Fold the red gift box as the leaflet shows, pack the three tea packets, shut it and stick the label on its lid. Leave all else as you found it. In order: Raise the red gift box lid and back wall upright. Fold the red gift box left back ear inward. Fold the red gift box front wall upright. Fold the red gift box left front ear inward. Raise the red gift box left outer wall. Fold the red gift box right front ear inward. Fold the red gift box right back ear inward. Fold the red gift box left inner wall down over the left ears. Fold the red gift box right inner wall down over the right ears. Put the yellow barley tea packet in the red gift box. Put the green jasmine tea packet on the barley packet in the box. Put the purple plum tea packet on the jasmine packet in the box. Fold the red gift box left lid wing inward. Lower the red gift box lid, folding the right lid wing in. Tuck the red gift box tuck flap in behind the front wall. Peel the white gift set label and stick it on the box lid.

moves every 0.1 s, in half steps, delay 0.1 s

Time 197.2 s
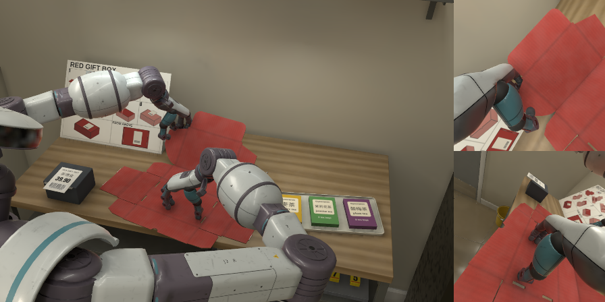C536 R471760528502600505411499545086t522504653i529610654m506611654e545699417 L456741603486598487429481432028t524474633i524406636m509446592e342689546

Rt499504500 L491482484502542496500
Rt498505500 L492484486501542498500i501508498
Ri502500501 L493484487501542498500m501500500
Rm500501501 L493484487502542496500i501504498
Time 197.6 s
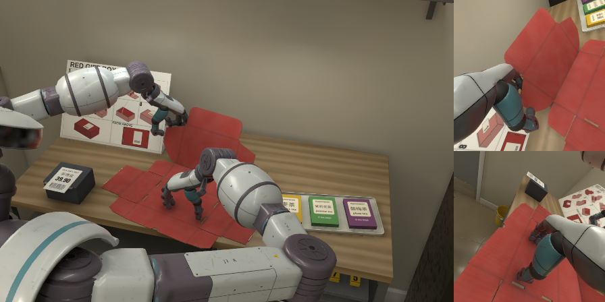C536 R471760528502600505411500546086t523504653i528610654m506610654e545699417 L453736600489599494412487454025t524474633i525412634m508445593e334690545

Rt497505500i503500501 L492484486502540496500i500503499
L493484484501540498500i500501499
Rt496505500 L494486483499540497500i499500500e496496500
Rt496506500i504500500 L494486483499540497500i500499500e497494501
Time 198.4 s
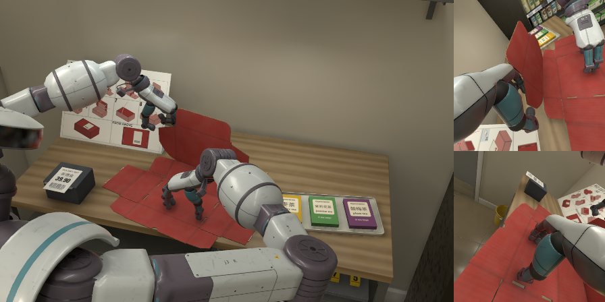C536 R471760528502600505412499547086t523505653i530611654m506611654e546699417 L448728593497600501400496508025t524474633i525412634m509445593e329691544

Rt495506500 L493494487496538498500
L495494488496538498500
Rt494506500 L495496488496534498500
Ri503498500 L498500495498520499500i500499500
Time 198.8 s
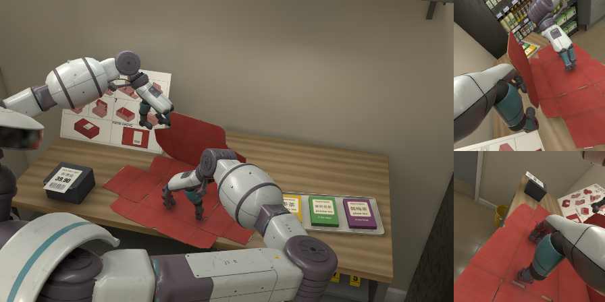C536 R472760528502600505412499547086t522505653i530611655m506611655e546699417 L446725590500600501407500536027t524474633i525410635m509445593e331691545

hold
Rm500499500 L500504504499502502500
hold
Ri502498501 L503504504
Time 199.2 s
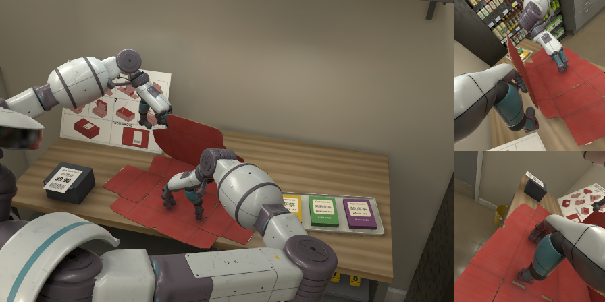C536 R471760528502600505412499547086t522505653i530611654m506611654e546699417 L445725589500600500411500545027t524474633i525409635m509445593e333691545

Rt494507500i502497501 L504506505t500502500i500499500
L519524511500506500500t499505506i498495506
Rt493507501 L535546519500514500500t497506509i497491511
L545560522499516502500t496504508i497491511
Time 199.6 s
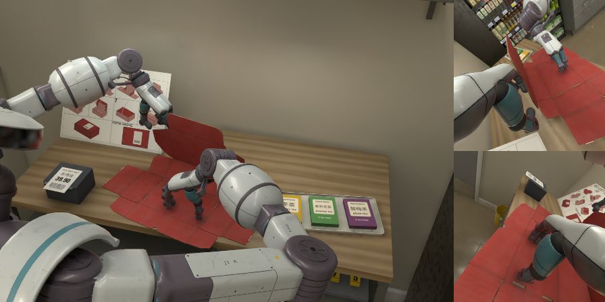C536 R471760528502600505412499547086t522505653i530611655m506611654e546699417 L446726589501600500411500546030t524477635i524407637m509445593e335692545

L544562524499516502500t497502503e570510498
Rt496503500 L537568520502518501500t499501502e564508496
Rt499506500i501495500m500498500 L530572516502518501500t500501501
Rt500512500i500491500m500495500 L525578514502518501500t502501501i500501500
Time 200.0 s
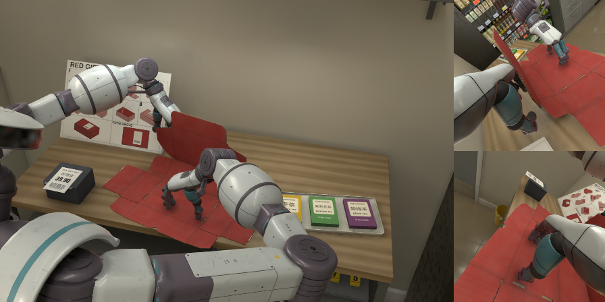C536 R471760528502600505412500547085t521505654i530611655m506611654e546699417 L454737593500600499417501555039t520481642i521398648m509445593e350694544

Rt500520499i500487500m500493499 L519582511502516501500t502501500i500502499
Rt500518500i500489501m500495500 L514570508502514501500i500503498
Rt500514500i501491501m500499500 L507552504502510501500
Rt500510500i501493501m500503501 L496522486501506503500i500502498
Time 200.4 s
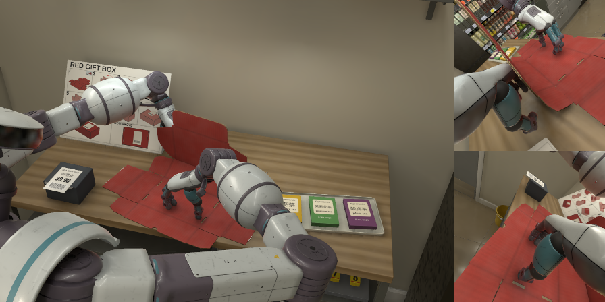C536 R471760528502600505411500546081t522506654i529611654m506604654e545699417 L458753595500600499425501566039t522482643i522400647m509445593e361699542

Rt500506500i501495500m500504500 L484498471498502504500e459504505
Rt499504500i501496500 L478486461498502504500
Rt499503500m500503500 L476488457497502505500
Rt499503500i500498500 L475494454496502507500
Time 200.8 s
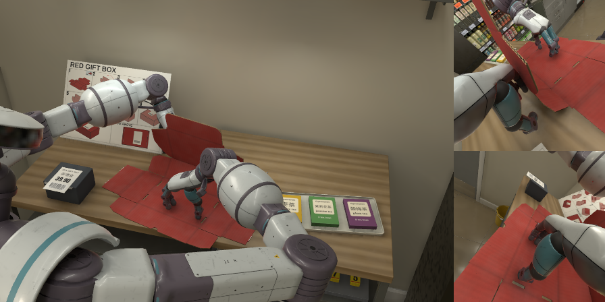C536 R471760528502600505411500546082t522506653i529611654m506607654e545699417 L457753591499600498426501567038t522482643i522402645m509445593e356699543

Rt499503500m500502500 L474502451496504507500
Rt499502501 L476502452497504505500
Ri501499501 L477502455497502505500e457504499
Rt499501500 L477510455494502506500i500499500e461508497
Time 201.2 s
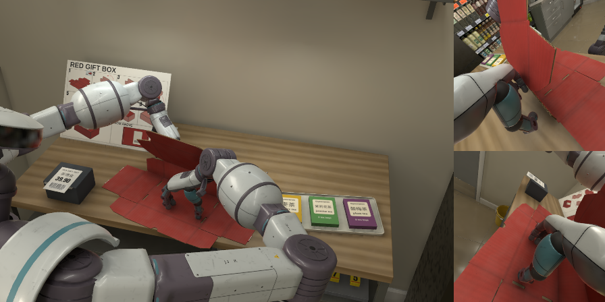C536 R471760528502600505411500546084t522505653i529611654m506608654e545699417 L451749579496600495426500568038t522482643i522402645m509445593e346702543

L478518458494502506500e466512495
L483522465494502503500e472510496
Rm500501500 L490520476e484510496
L495516488i499496500
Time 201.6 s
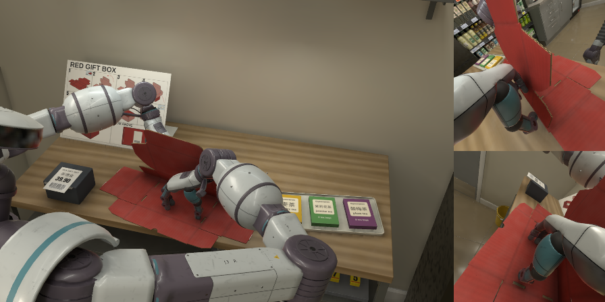C536 R471760528502600505411499545084t521505653i531611654m506609654e545699417 L446751572493599493426499567037t522482643i523404644m509445593e338703542

L498512495i499495501
hold
Li499494501
L499510497499502502500
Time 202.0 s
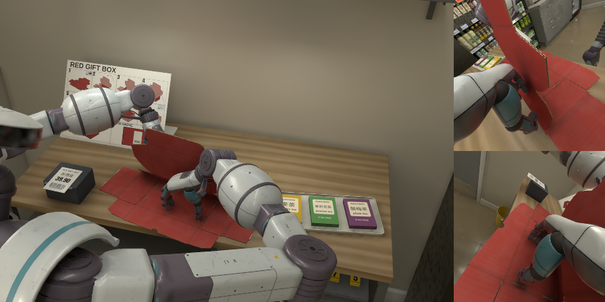C536 R471760528502600505411499545084t521505653i531611654m506610654e545699417 L445752570493599491426501567037t522482643i523404644m509445593e337704542

L489504503504494493500i499493501
L479500509510482482500
L472498517507474479500i499494501
L470502522500472479500
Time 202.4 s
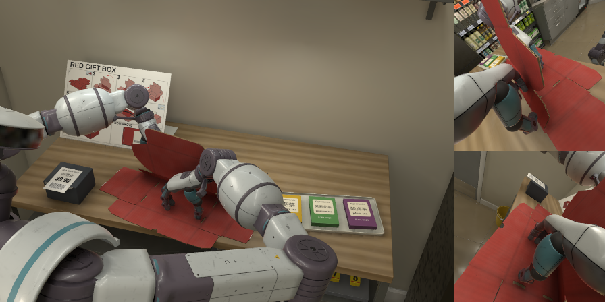C536 R471760528502600505411499545084t521506653i531611654m506610654e545699417 L444752570497600494423502564039t522482643i522401645m509445593e330705540

L470506525491472479500i500502500
L472510526486474481500i501504500
L477512526484474480500i501505500
L478514527484472480500i501505500e449522476
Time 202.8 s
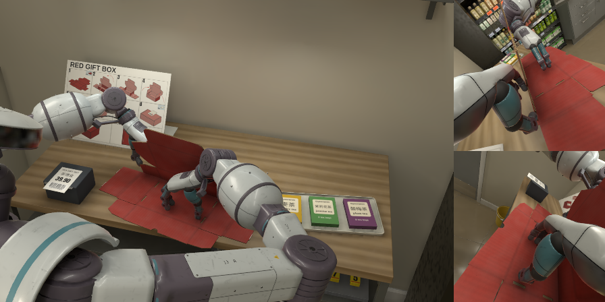C536 R471760528501600505411499545084t521506653i531611654m506610654e545699417 L437751575515599492412517544041t523482643i522397645m509445593e315710536

L478516527484470484500e449518476
L481516526483468486500i500503500e454518477
L484518525483468489500
L485518526483466493500
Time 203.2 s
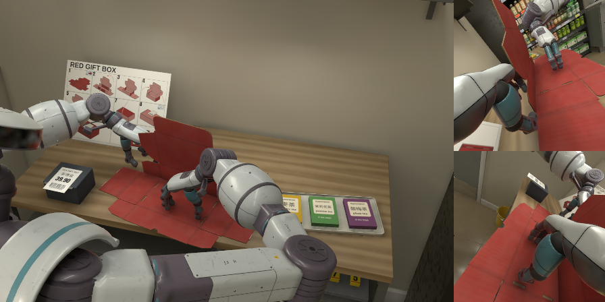C536 R471760528501600505411499545084t521506653i531611654m506610654e545699417 L433752579530594485408532521038t523482643i522402645m509445593e305714531

L494520527487466499500
L504524525488468505500i500500499
L509524516489468508500i500499499
L507518504488466505500
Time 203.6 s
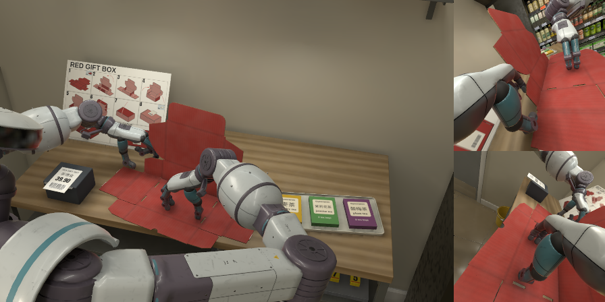C536 R471760528501600505411499545084t521505653i531611654m506610654e545699417 L431756584534592483406534494038t523482643i522402645m509445593e300715528

L502510492484466500500i500499500e463484489
L496506482480468496500
L494500478479470493500
L495500472478470490500
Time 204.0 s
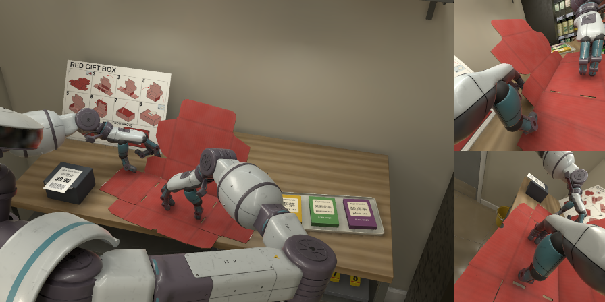C536 R471760528501600505411499545084t521505653i531611654m506610654e545699417 L432757582538590480411530467039t523482643i522401644m509445593e293712527

L494498469481470489500
L494498465482470492500i500501500
L500496463480470496500
L504496463479470500500i500502500
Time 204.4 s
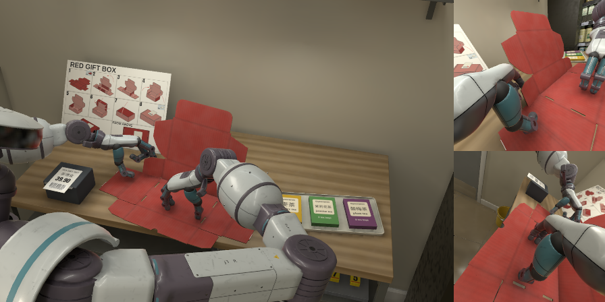C536 R471760528501600505411499545084t521505653i531611654m506610654e545699417 L430756575548584477423529444039t523482643i522400645m509445593e284710522

L512496461478470506500e489502491
L518496460479470509500i500502500e501524489
L526496457482470513500
L533496457485470515500i500502501
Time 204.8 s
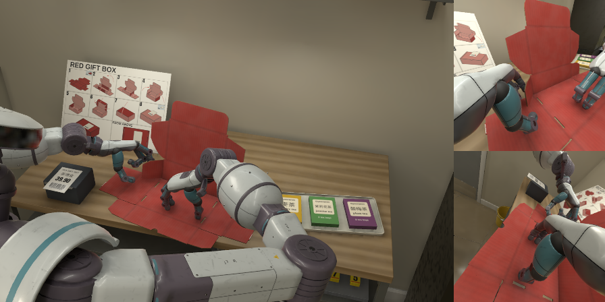C536 R471760528501600505411499545084t521505653i531611654m506610654e545699417 L432754567552582475435519426039t523482643i522401645m509445593e280710520

L548502455488472518500
L559506459493476521500
L569512474500484521500
L570518493503492520500e590528531
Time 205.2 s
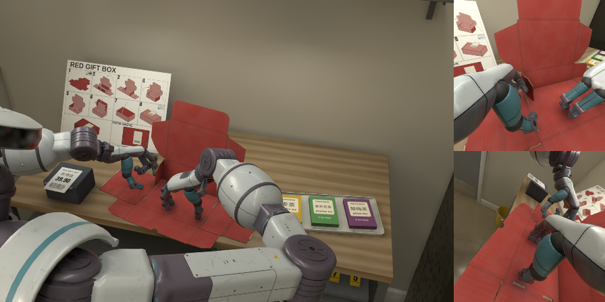C536 R471760528501600505411499545085t521505653i531611654m506610654e545699417 L440753556547585478453503412038t523482643i522403645m509445593e290718522

L559522505503498515500i500500499e575516526
L539518508503500511500e550510516
L495498488507500513500i500499499e511494509
R504532500 L457480462510500519500e481476505
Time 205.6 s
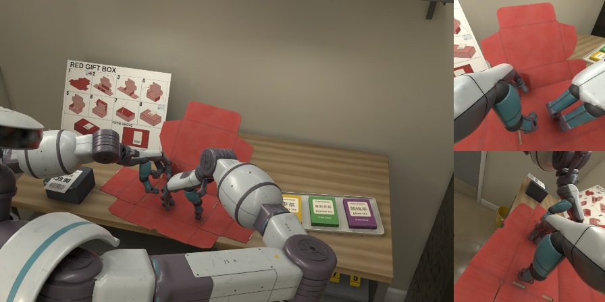C536 R471760528501600504411499545084t521506653i531611654m506610654e545699418 L451756555539590481457500410037t523482643i523404645m509445593e305722527

R504508500 L442470443511500522500i500498500e475472504
R506480506 L451478427510500524500t500499498i500500498e488480505
R517472539497500501500 L468488421515500522500t501495492i501504492e511494506
R528480573494498503500t500499500i499500500 L485492416523500520500t501492490i502508491e532508508
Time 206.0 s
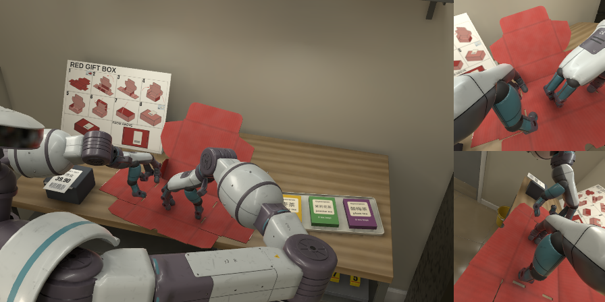C536 R471758528502600504411500545083t521506653i530610655m506610654e546698417 L441752543525596489457501410038t523482643i523402644m509445593e301718528

R526514569492496502500 L499504415528500515500t501496493i501505494e552526506
R519532552 L514510416533498511500t501497497i501504498e567540503
R511538526 L531514412535498503500t501498500i501503500e583552498
R504532505 L545512411535498499500i500503500e596560491
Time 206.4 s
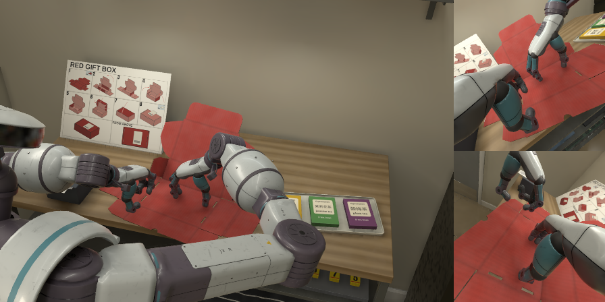C536 R477759541500600500410500543084t521506653i529610655m506610654e540699429 L440752527515598509458515411027t524475633i525410635m509445593e310722529

R502534496m500501501 L560514417532498495500t500498500e610560488
R504540497i501500500m500501501 L575516430529498493500e619554483
L584522444526498494500t500496499i500503499m500500498e618548481
R504540497m500502501 L586522452524498493500t500501500i500501500m500501500e613538478
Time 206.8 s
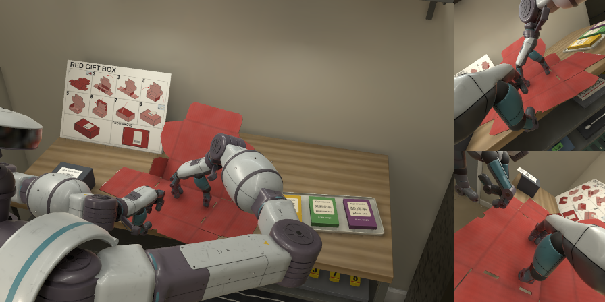C536 R477760543500600501410499543084t521505653i529610654m506610654e540700430 L452753510519593533460538416023t524473633i525413635m509445593e332734526

Rt500500501i501501500m500502502 L582518459520500493500t500499500i500499500e601530478
L575516468515500494500m500500501e584522480
Rm499503502 L547512485508500498500
R504542497497500501500
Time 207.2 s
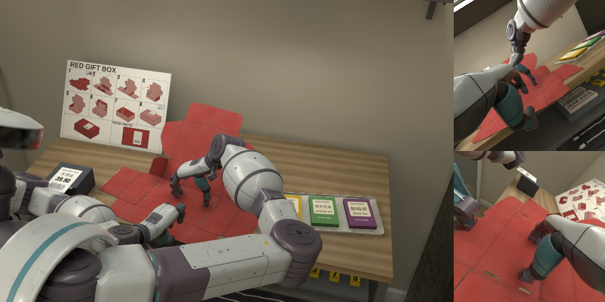C536 R477760543500600501410500543084t521505653i530610654m506610654e540700430 L469757501522585547463552423021t524471633i525413635m509446593e354741521

L503502504
Rm499504502 Lt500501500
hold
hold
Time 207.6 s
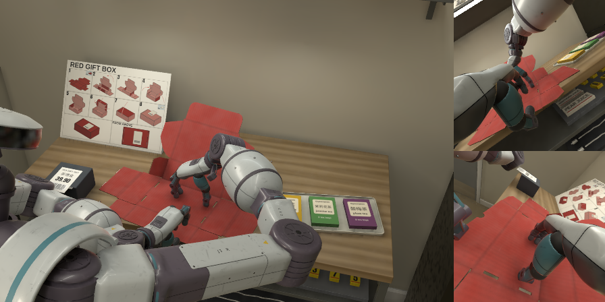C536 R477760543500600501410500543084t521505653i530610654m506609654e540700430 L471757500523585548463553424022t524471633i525412635m509446593e357741521

Rm499505502 L503506506
Ri500501501 L504506509
Ri499501501m499506503
Rt501500500
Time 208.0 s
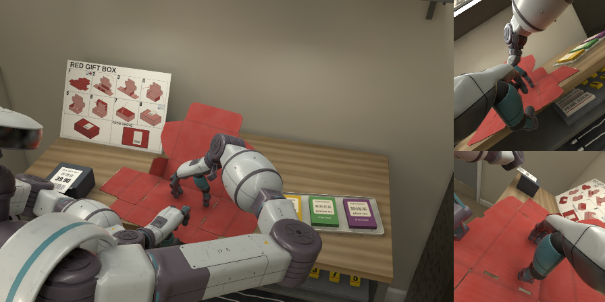C536 R477760543500600501410500543084t521505654i530611655m506609654e540700430 L471757500523585548463553424022t524471633i525412635m509446593e356742521

Rm499506502 L504504505
R504542497m499507502
Ri500500499 L498506508500502500500
L480514516504512497500
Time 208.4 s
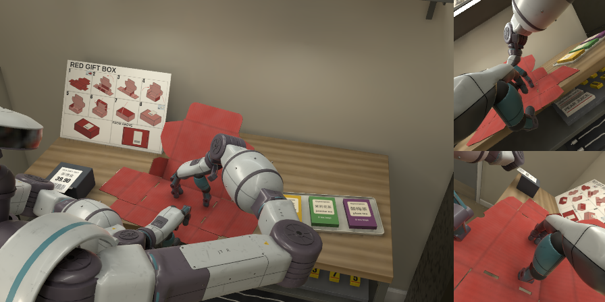C536 R477760543500600501410499543084t521505653i530611655m506609654e540700430 L471757500523585548463553424022t524471633i525412635m509446593e357742521

Rm499507502 L465522522504520497500e415476526
Rm499507502 L469520519501518498500
Ri500499500 L485512515501510498500
Rm499508502 L498506508
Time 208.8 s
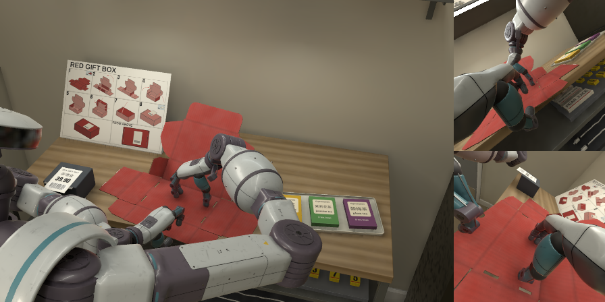C536 R477760543500600501410499543085t521505653i530611654m506609654e540700429 L465760503529583547456556430022t524471633i525412635m509446593e344738524

Rt501500500m499509502
hold
hold
Rt501499500m499509502
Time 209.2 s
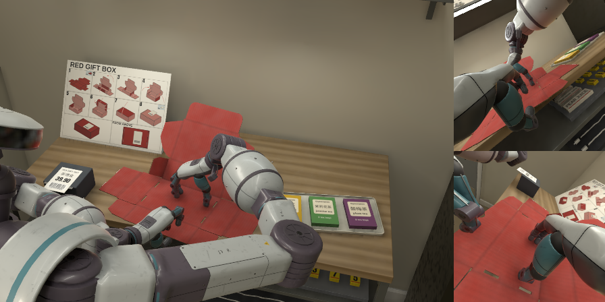C536 R477760543500600501410499543084t521506653i530610654m506610654e540700430 L465760503530583547455556430022t524471633i525412635m509446593e342738525

hold
Le505484512
Rm498509502 Le517460528
Le525446537
Rm498510502 Le530444537
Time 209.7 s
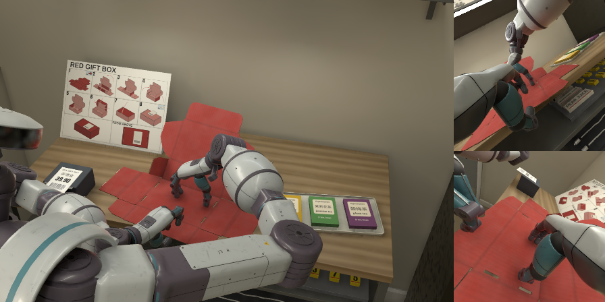C536 R477760543500600502410499543084t521506653i530610654m506610654e540700429 L465760503530583548456556430022t524471633i525412635m509446593e343734527

Rt501498500 L502504505e529442534
Le531440531
Rt501498501 Le532440529
Le536440527
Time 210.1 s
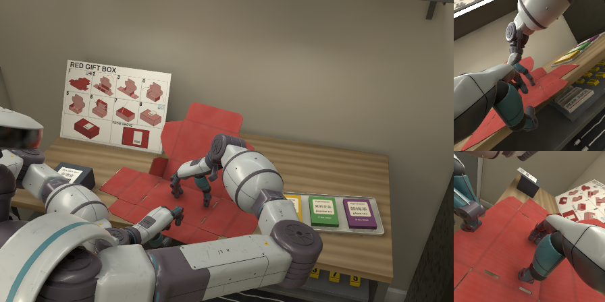C536 R477760542500600501410499543084t521506653i530610654m506610654e540700429 L465760503531582548456557431022t524471633i525412635m509446593e350721534

Rm499511502 L503504506e534440526
L503504506e539438521
Le538438519
Rt501497500 L502504505e540436515
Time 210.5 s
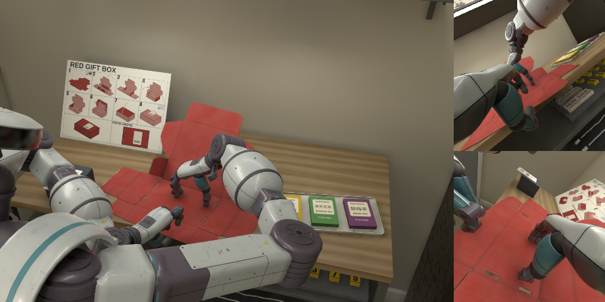C536 R477760543500600501410500543084t521506654i530610654m506610654e540700430 L465760503531582548456557431022t524471633i525412635m509446593e358708540

Le541436513
Rm498512502 Le534450509
hold
Rt501497499 L502504505
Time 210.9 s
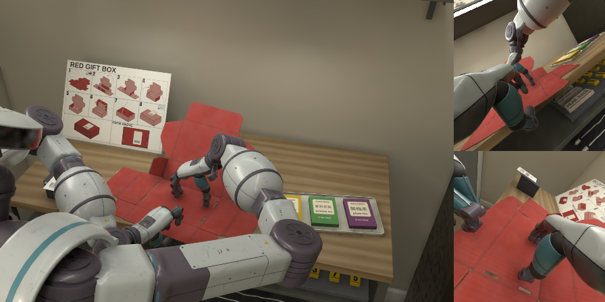C536 R477760543500600501410500543084t521506654i530610654m506610654e540700430 L465760503531582547456557430022t524471633i525412635m509446593e366696542

Rt501496499
hold
hold
Rm499513502 L505524507500500500500
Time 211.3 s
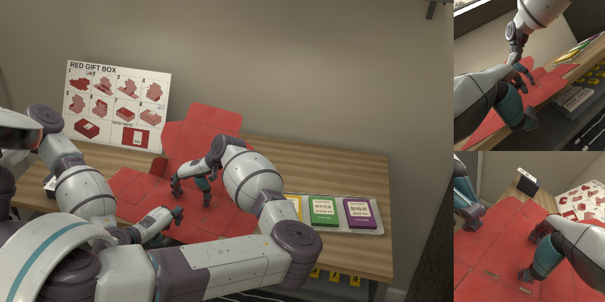C536 R477760542500600502410499543084t521506653i530610654m506610654e540700429 L465760503530583547456556430022t524471633i525412635m509446593e366695542

Rt502496500 L507544513503500499500e505518496
L512544525e504510497
L518528537504502497500e496500500
L516514534e492496502
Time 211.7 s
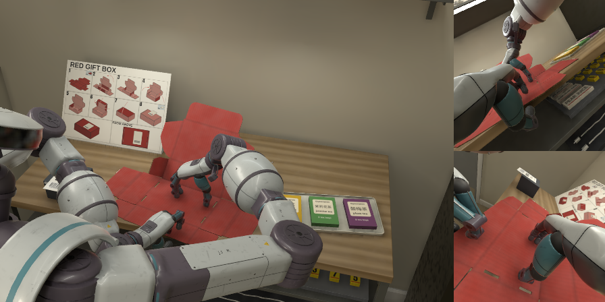C536 R477760543500600502410499543084t521506653i530610654m506610654e540700429 L466766506531582549456558431022t524471633i525412635m509446593e367698542

L511502522e494494503
Rm498514501 L506488515e495488504
L505476512e495482504
Rt501496501 L505464512497498501500e494476506
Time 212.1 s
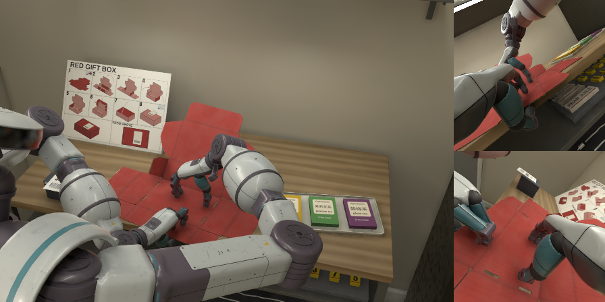C536 R477760543500600502410499543084t521506653i530610654m506610654e540700429 L468766510532581550456559432022t524471633i525412635m509446593e365696542

Rt501495501 L503454515497496501500e493470508
L498452529497496501500e480464512
Rm498512502 L488458542496496503500t499498499e465460513
L471472548496496503500t498497499e449464513
